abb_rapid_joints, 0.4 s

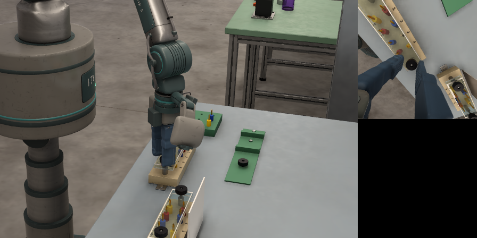R joints 45 52 93 0 34 102, 454 -420 70, 0 -1 -100, 55 -83 1, 33. Torso joints 313. Camera 601 -1638 752, -9 90 -43, 99 11 3
MoveAbsJ [44.7,52.4,92.9,-0.2,34.2,101.8], vmax, fine, tool0;
g_MoveTo 32.6;
Set_torso [313.2];

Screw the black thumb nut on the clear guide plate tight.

MoveAbsJ [43.6,52.0,93.6,0.1,33.7,53.8], vmax, fine, tool0;
